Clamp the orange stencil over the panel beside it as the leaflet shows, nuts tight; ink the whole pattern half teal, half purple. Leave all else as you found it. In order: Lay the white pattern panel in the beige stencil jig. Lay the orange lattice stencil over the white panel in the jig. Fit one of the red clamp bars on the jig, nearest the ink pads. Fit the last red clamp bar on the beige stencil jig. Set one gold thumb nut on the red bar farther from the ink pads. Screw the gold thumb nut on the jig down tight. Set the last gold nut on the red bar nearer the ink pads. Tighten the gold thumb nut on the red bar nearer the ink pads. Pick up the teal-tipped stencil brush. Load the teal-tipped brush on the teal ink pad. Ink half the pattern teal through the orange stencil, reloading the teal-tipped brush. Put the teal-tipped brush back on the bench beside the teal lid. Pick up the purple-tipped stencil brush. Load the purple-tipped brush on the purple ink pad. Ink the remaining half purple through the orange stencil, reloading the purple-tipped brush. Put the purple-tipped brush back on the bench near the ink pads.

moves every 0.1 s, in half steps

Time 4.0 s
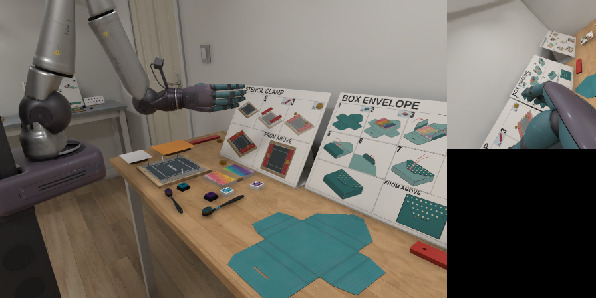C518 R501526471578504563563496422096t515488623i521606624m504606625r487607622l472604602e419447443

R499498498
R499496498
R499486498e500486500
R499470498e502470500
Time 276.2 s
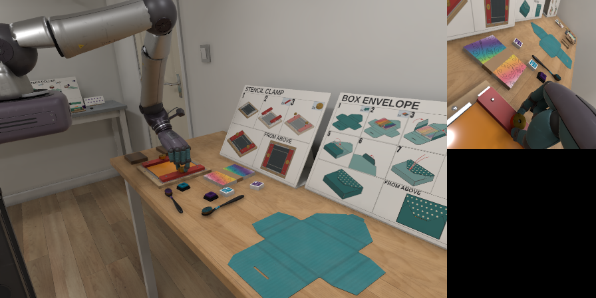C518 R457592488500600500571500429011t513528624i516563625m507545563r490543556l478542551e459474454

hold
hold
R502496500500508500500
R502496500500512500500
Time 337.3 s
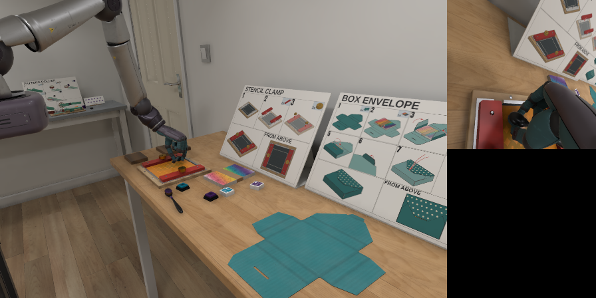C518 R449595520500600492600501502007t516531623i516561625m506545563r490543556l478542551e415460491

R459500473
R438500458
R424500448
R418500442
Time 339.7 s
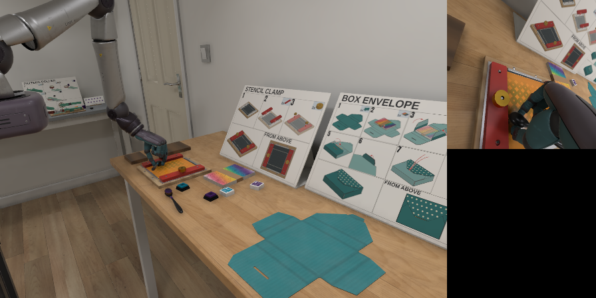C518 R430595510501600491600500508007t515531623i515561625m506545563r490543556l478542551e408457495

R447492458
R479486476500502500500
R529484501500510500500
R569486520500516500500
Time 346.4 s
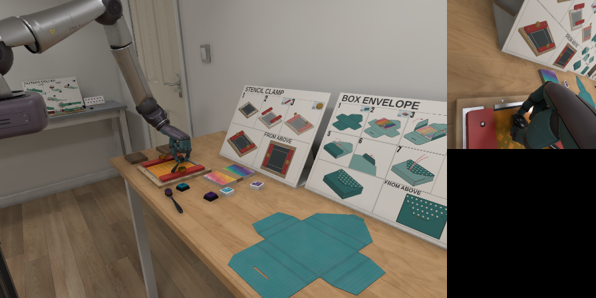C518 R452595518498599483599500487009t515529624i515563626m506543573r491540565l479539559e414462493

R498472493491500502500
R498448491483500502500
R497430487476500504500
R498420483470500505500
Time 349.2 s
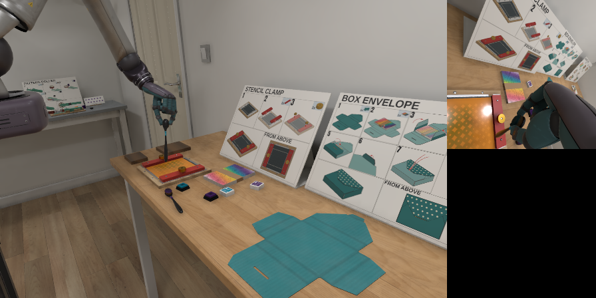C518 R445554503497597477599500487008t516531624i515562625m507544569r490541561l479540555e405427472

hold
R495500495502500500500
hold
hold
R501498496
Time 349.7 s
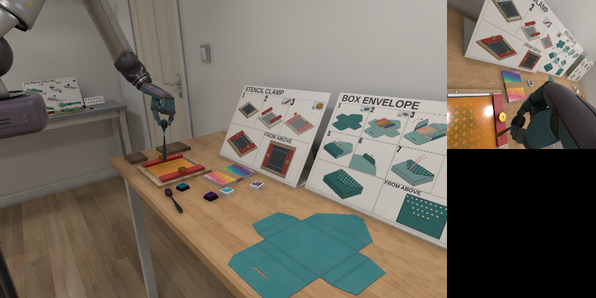C518 R444554503497598480599500487008t516531624i515562625m507544569r490541561l479540555e404426471

R505498487500498500500
R511498472498494500500
R520498445496488499500
R528498420494484500500
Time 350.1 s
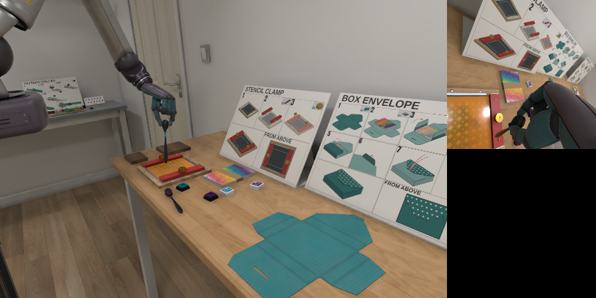C518 R446554499498598478600500491008t516531624i515562625m507544569r490541561l479540555e404425470

R536500398494478500500
R544500383494474500500
R546500375492472498500
R545500371492472498500
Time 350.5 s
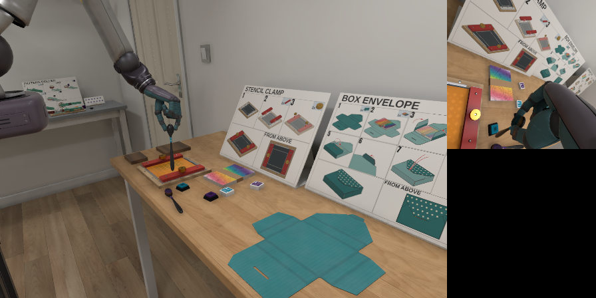C518 R454554480502597474600500505008t516531624i515562625m507544569r490541561l479540555e405422462

R545500371490472498500t500505499i501495499m500500499r500500499l500500499
R542500372492472500500i501494499
R541500378492472500500t500506498i501493498m500500498r500501498l500500499
R537500386492474498500t500508498i501492498l501500498
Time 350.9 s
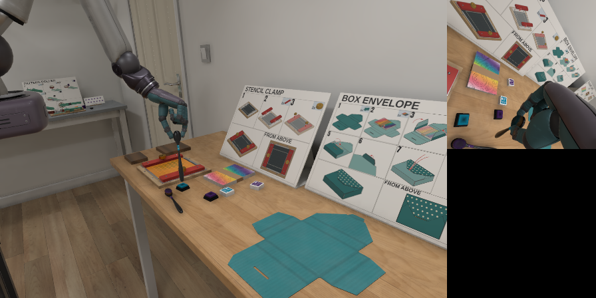C518 R462554458507595470598500522007t515531624i516562626m507544567r490541560l478540554e409420451

R531500411494480499500m500501498r500501498
R521498439497486497500i501493498m500501498l500501498
R510498469
R503498488498496500500t500505499i500495499
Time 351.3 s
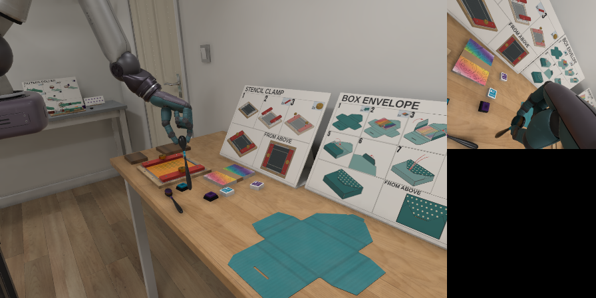C518 R467554445511594468595500531007t515531624i515562626m507545565r490542558l478541552e412420441

Ri500496499m500499501r500500501l501499501
Rm500499502l501499502
Rr500499502
Rm500500502
hold
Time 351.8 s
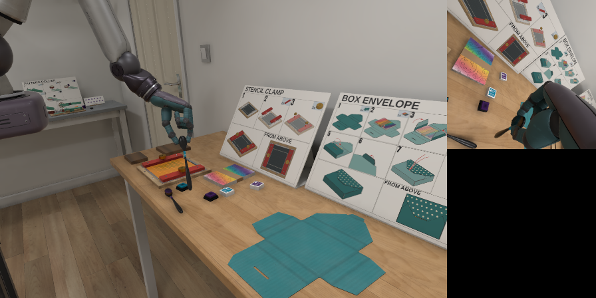C518 R467554445511594468595500532007t515531624i515562626m507544568r490541560l479540554e412420441

R498500500
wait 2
R498504500497500497500
R498510501491500496500
R497522505481500493500e520526544
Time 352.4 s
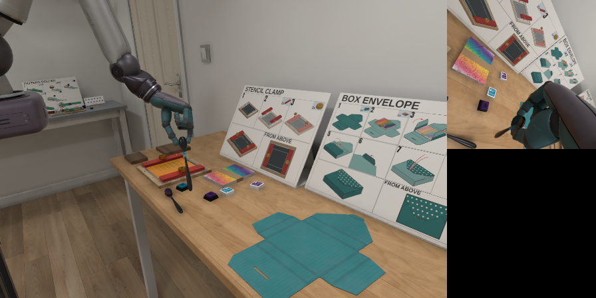C518 R467555445512593466595500532007t515531624i515562626m507544568r490541560l479540554e413421443

R496532507473500491500e527538566
R493546511468500490500
R490554514466500489500
R489560520473500491500
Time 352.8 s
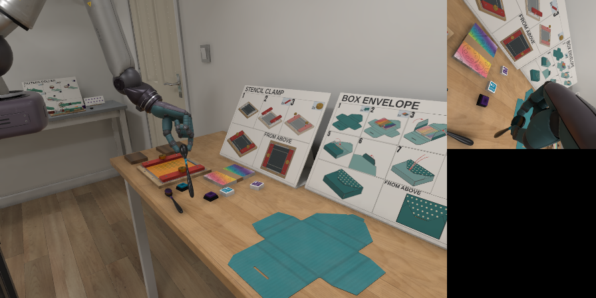C518 R466562446517585450595500532007t515531624i515562626m507544568r490541560l479540554e418430456

R487562528483500494500
R485562535496500499500
R482562545506500501500
R483560549516500504500
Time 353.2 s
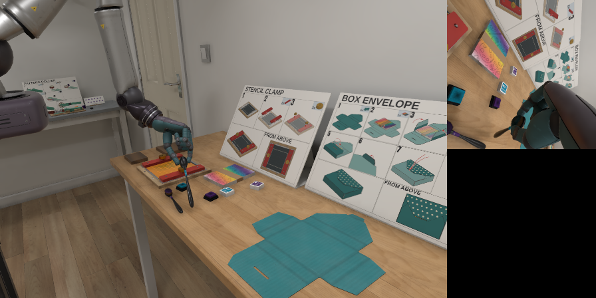C518 R464573452518582446595500532007t515531624i515562626m507544568r490541560l479540554e423441466

R481558551521500505500
R484556548525500508500
R483554541525500508500
R488542530521500507500t501504499l500500501e530532479
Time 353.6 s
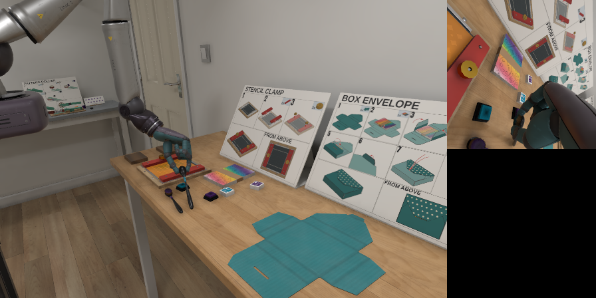C518 R461584461515589457595500532007t515531624i515562626m507544568r490541560l479540554e428448467

R491530520516500504500
hold
hold
hold
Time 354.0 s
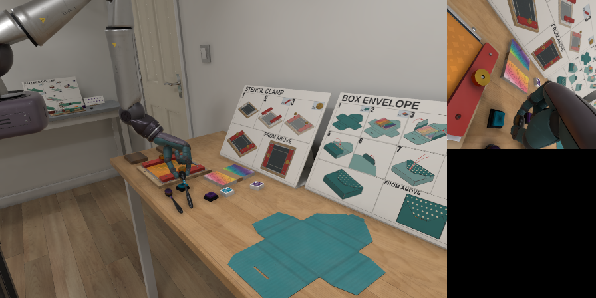C518 R460588465513592463595499532007t515531624i515562626m507544568r490541560l478540555e431451465

hold
R500508498507500504500
R502516499515500506500
R503526497525500508500
R503530497532500510500
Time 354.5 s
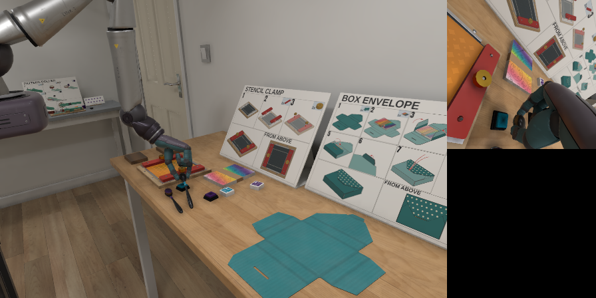C518 R460590465510595469595500532007t515531624i515562626m507544568r490541560l478540555e434453460

R501526496531500510500
R501518496525500508500
R499510498t500501500i500499500
Rt500499500i500501500
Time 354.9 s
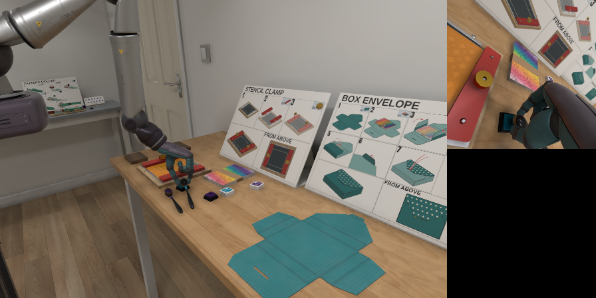C518 R461594465505599484595500531007t515531624i515562626m507544568r490541560l478540555e439456448

Rt500496500i500503500
Rt500494500i500505500
Rt500494500i500506500m500500502r500500502l500500502
Rt500497500m500499504r500500503l500499503
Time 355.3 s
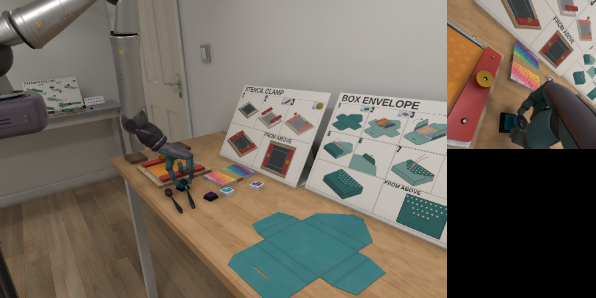C518 R460594465505599485595500532015t515526624i515567626m507544568r490541561l478540555e440456448

Rm499500505r500500503
R498498500502500500500i500500499m499499503l501499503
R499498498508500502500m500500502r500500502
R499498496516500504500i500499500
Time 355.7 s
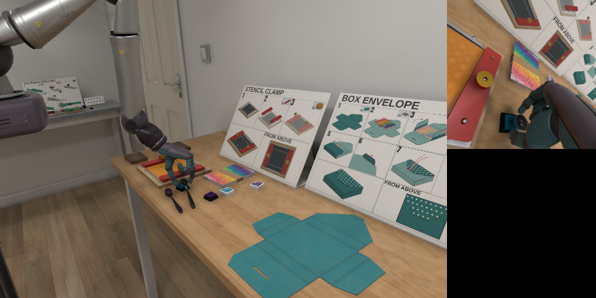C518 R460594465505599486595500532016t515525624i515569625m506543573r490541564l479539559e440456447

R500498494527500509500m500501501r500500502
R502498492536500511500r500499501
R502498490540500512500
R502498490542500513500
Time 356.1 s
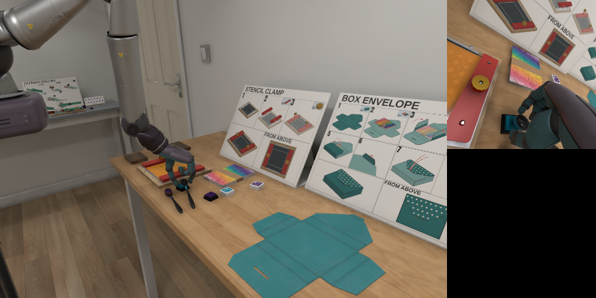C518 R460594465499600504595500531017t515525624i515569626m506544574r490540566l479539560e443458429

R502498492544498513500
R500498492544498515500
R502498492544500513500
R502498492540500512500
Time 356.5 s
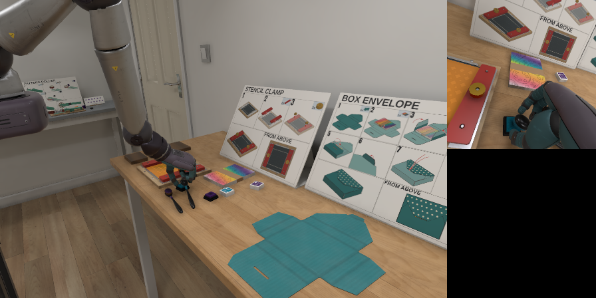C518 R460594465490595529595500532017t515525624i515569626m506544574r490540566l479539560e441466401

R500498494534500511500
R501498494527500509500
R501498496517500504500
hold
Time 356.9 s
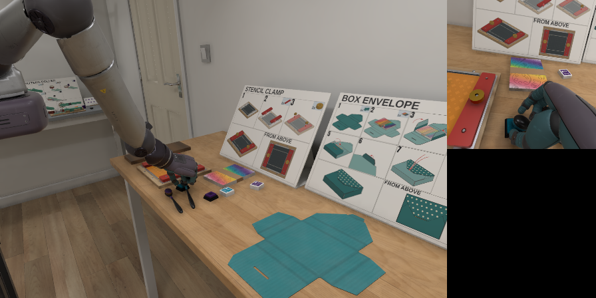C518 R461594464485588545595500532017t515525624i515569626m506544574r490540566l479539560e433477381

hold
R498500501
hold
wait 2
R499500496
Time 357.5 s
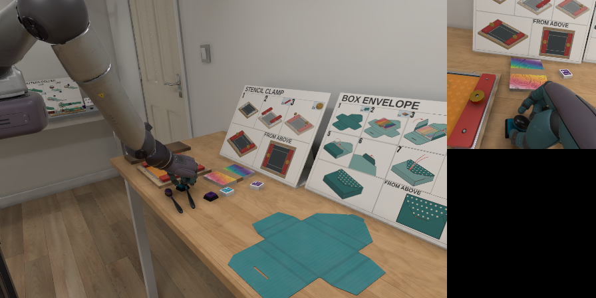C518 R461594465485587546595500532017t515525624i515569626m506544574r490540566l479539560e432478380

R500500492
R503500488
R503500486
hold
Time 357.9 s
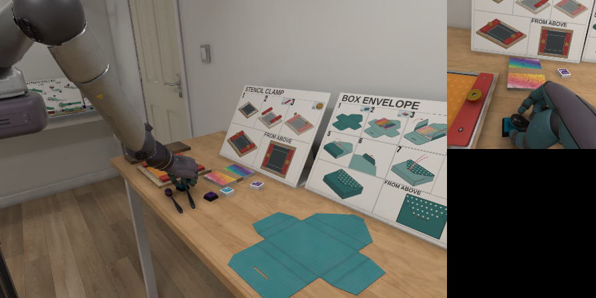C518 R461594463485587546595500532017t515525624i515569626m506544574r490540566l479539560e431479378

hold
hold
Rt500505500i500494500
hold
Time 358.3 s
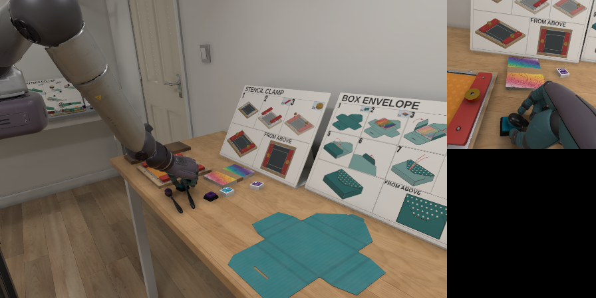C518 R461594462485587546595500532013t515527624i515566626m506544574r490540566l479539560e431479377

Ri500494500
Rt500504500i500494500
Rt500501500i500496499
Rt501506499i501493498m500500498r500500499l500500499
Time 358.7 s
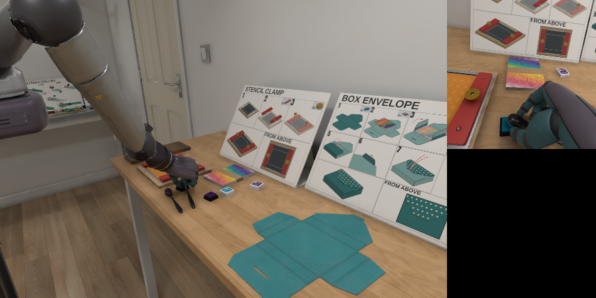C518 R461594462485587546595500532010t515528625i515562626m506544574r490540566l479539560e431479377

Rt500506498m500500497r500500497l500500497
Rt501509498i501493498m500500497
Ri501493498m500500497r500500497l501500497
Rt501509498i501492498m500500497r500500497l501501497
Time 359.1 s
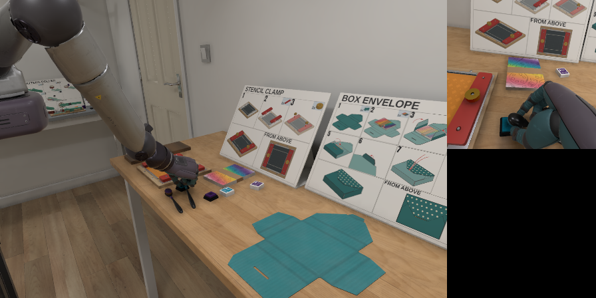C518 R461594462485587546595500532008t515530624i516561625m506544570r490540562l479539556e431479377

Rm500500497
Rm500500497r500500497l500500498
Rm500500497r500500497l500500498
Rt500509498i501491498m500500497
R498498501498500500500i501491497m500500497r499501498l500501498
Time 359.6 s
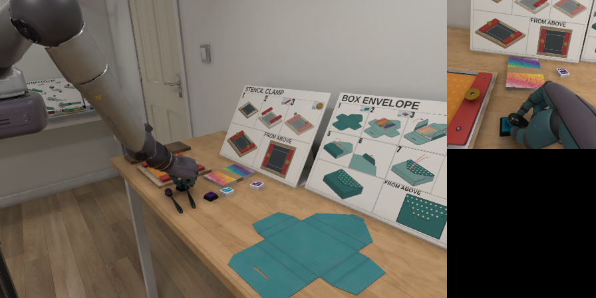C518 R461594462485587546595500532008t515530624i515561626m506544566r491540558l479540553e431479377

R497498505492500498500t501510497m500500497
R494498509484500496500i502490497m500501498l500501499
R492498515475500492500t501511497r500501499l500501499
R492500515471500491500
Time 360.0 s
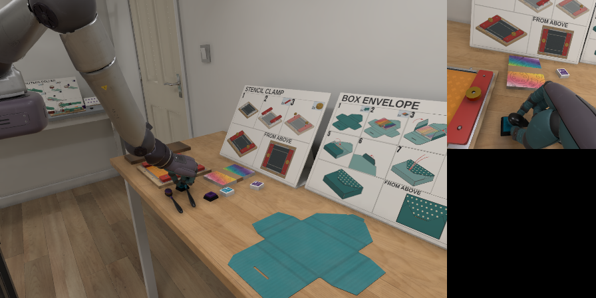C518 R461594463487591540595500532008t515530624i516561626m506545563r490541557l478541552e436473387

R495502513477500492500t501511497i501489496r500502499l500501499
R497504505485500494500t501512497i501488496
Rt501513496i502487495
Rt501515496i502486496
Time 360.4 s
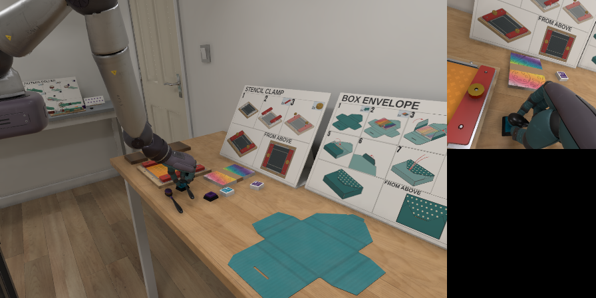C518 R461595464490595530595500532008t515530624i516560625m507545563r490543556l478542551e441467401

R498498500i502487496
R498492500
Ri502486495
hold
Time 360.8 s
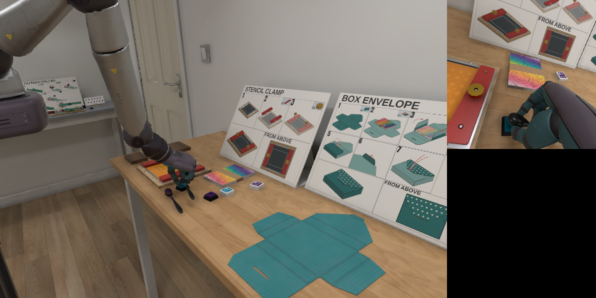C518 R461594464490595529595500532007t515531624i515561625m507545563r490543556l478542551e440466402

R498502500
R498508500
R498508500
hold
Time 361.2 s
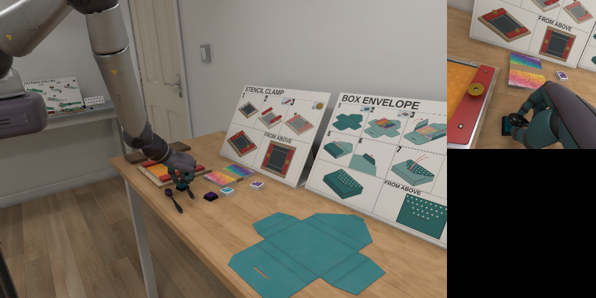C518 R461595464490595529595500532007t515531624i516560625m507545563r490543556l478542551e441466401

hold
hold
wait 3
R498496501498500500500
R498484501494500499500
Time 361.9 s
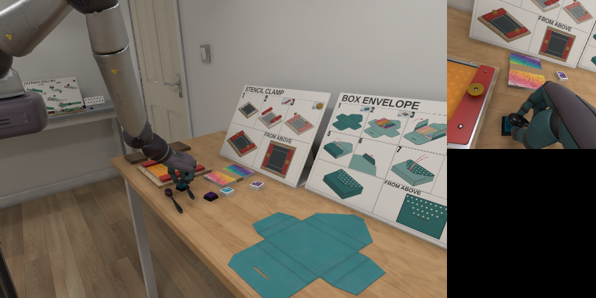C518 R461594464490595529595500532007t515531624i516560625m507545563r490543556l478542551e441466402

R497464503486500497500
R496444507481502493500e491420576
R493434521475504492500
R490434539475510492500
